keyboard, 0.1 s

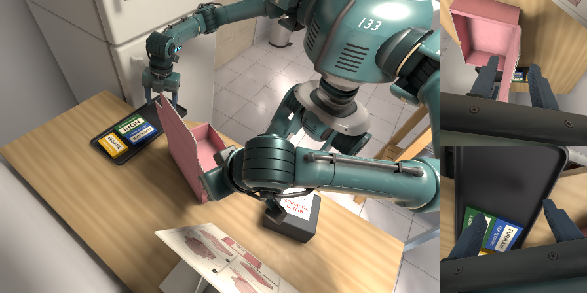R -169 571 641, -11 99 -5, 99 11 -13, 75. L 18 431 262, -27 87 41, -84 -1 -54, 40. Base. Camera 647, 4 78 63, 100 -6 0

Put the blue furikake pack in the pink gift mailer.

R> a16 r1 s4 i1 q8 l1 z34
